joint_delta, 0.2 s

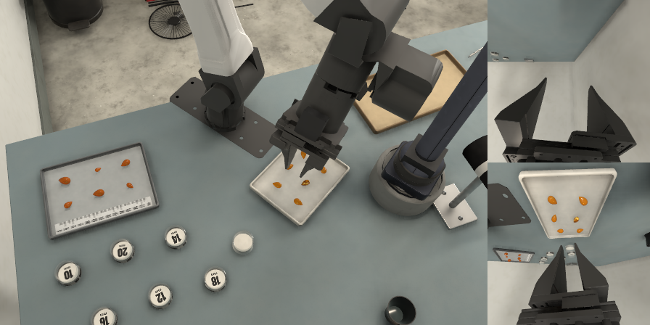R joints 96 -20 136 68 123 90, 100 -136 60, 55 0 -83, -9 99 -6, 21. L joints 0 -59 141 43 70 -28, 264 259 166, 77 -35 -54, 52 83 21, 75. Camera 390 -26 581, -41 -29 -87, -60 80 2

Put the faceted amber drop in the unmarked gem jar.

R554542501495521563500
